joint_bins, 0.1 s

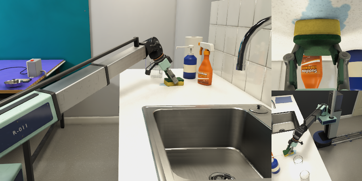R joints -52 101 241 283 -24 -75 45, 776 778 939, 57 8 -82, -13 99 0, 48. Torso joints 454. Base. Camera 442 -538 1266, 9 96 -28, 100 -10 0

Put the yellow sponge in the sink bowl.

129 128 125 125 129 128 127 123 128 128 128 128
